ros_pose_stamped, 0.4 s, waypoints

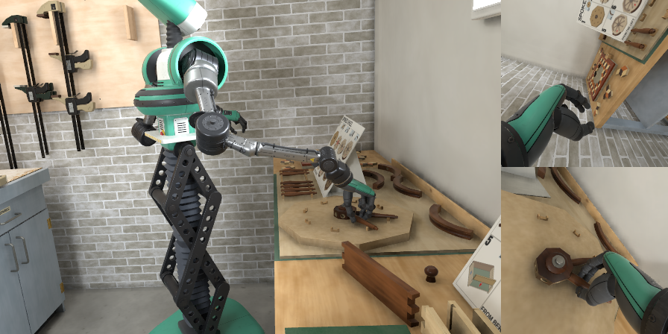R 321 -615 901, 0 -3 -100, 99 -12 0, 15, tips 15 31 124, 24 62 126, 6 61 125, -10 42 59, -22 40 54. L 397 360 1056, 48 32 -82, -80 55 -25, 26, tips 15 -26 124, 24 -67 126, 7 -68 125, -10 -41 66, -21 -39 59. Base. Camera -444 -1481 1344, 42 88 -23, 89 -45 -7
right_pose: {position: {x: 0.3210, y: -0.6153, z: 0.9008}, orientation: {x: 0.749, y: 0.663, z: -0.010, w: 0.011}}
right_gripper: {position: 0.0151}
right_thumb: {thumb_x: 0.0153, thumb_y: 0.0312, thumb_z: 0.1244}
right_index: {index_x: 0.0238, index_y: 0.0616, index_z: 0.1255}
right_middle: {middle_x: 0.0061, middle_y: 0.0610, middle_z: 0.1249}
right_ring: {ring_x: -0.0096, ring_y: 0.0415, ring_z: 0.0587}
right_little: {little_x: -0.0216, little_y: 0.0403, little_z: 0.0537}
left_pose: {position: {x: 0.3970, y: 0.3598, z: 1.0555}, orientation: {x: -0.474, y: 0.828, z: 0.019, w: 0.301}}
left_gripper: {position: 0.0261}
left_thumb: {thumb_x: 0.0151, thumb_y: -0.0265, thumb_z: 0.1244}
left_index: {index_x: 0.0237, index_y: -0.0674, index_z: 0.1255}
left_middle: {middle_x: 0.0068, middle_y: -0.0677, middle_z: 0.1254}
left_ring: {ring_x: -0.0100, ring_y: -0.0407, ring_z: 0.0663}
left_little: {little_x: -0.0214, little_y: -0.0394, little_z: 0.0593}
base: {forward: 0.0000, left: 0.0000, turn_left: 0.000}

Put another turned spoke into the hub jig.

right_pose: {position: {x: 0.3220, y: -0.6068, z: 0.8994}, orientation: {x: 0.748, y: 0.664, z: -0.004, w: 0.007}}
right_gripper: {position: 0.0000}
right_thumb: {thumb_x: 0.0160, thumb_y: 0.0364, thumb_z: 0.1233}
right_index: {index_x: 0.0236, index_y: 0.0586, index_z: 0.1247}
right_middle: {middle_x: 0.0060, middle_y: 0.0593, middle_z: 0.1243}
right_ring: {ring_x: -0.0097, ring_y: 0.0417, ring_z: 0.0585}
right_little: {little_x: -0.0212, little_y: 0.0403, little_z: 0.0545}
left_pose: {position: {x: 0.3970, y: 0.3597, z: 1.0556}, orientation: {x: -0.474, y: 0.828, z: 0.019, w: 0.301}}
left_thumb: {thumb_x: 0.0151, thumb_y: -0.0266, thumb_z: 0.1244}
left_index: {index_x: 0.0236, index_y: -0.0668, index_z: 0.1257}
left_middle: {middle_x: 0.0068, middle_y: -0.0678, middle_z: 0.1254}
left_ring: {ring_x: -0.0101, ring_y: -0.0409, ring_z: 0.0663}
left_little: {little_x: -0.0211, little_y: -0.0394, little_z: 0.0592}
